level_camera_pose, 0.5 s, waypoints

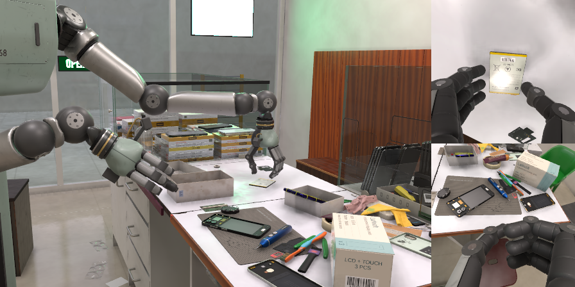R -94 268 858, 81 57 10, 27 -22 -94, 0, tips 0 0 145, 23 11 108, 0 11 108, -23 11 108. L 169 372 1369, 2 100 0, -87 2 48, 54, tips 0 37 145, 23 -35 147, 0 -35 146, -23 -35 147. Camera 417, 0 20 98, 100 -1 0
R477567464581557510527478406000t500500500i500500500m500500500r500500500 L542593592502600500413502548054t500500500i500500500m500500500r500500500

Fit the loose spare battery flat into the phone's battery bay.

L542600593499600500413499549053t500499500m500499500r500499500
